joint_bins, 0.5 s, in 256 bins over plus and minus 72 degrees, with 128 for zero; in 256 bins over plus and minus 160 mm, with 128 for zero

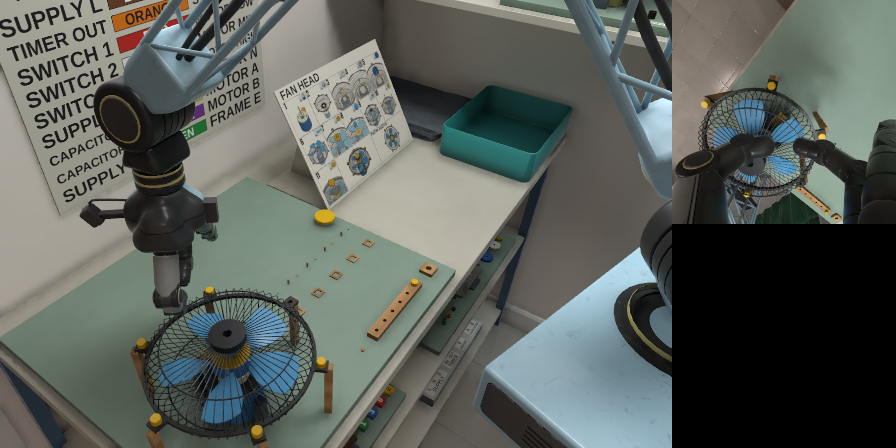R joints -50 32 -13 104 15 46 60, 544 428 215, -6 5 -100, 84 -54 -7, 21, tips 0 -23 158, 30 121 160, 0 21 160, -30 123 158. Torso joints 596. Base. Camera -1 584 763, 61 -49 -63, -61 -79 2

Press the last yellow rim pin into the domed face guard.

147 117 134 155 120 111 81 35 128 128 128 128 128 128 128 128 128 128 128 128 128 128 128 128
